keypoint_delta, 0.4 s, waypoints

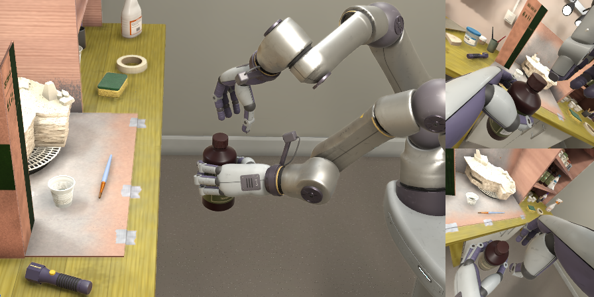R 57 779 1357, 1 100 1, -61 0 79, 51, tips 13 18 136, 26 85 138, 5 86 138, -15 83 134. L 26 892 1353, -39 34 85, 91 -1 42, 61, tips 18 -12 137, 26 -89 138, 5 -90 138, -15 -92 133. Camera 1021, 2 53 85, 100 -4 0

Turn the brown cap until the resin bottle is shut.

R527487513519499501482500496t503495500i501506500m500506500r500507500 L426497487487500494514499506t502462492i501515498m499515496r499506500
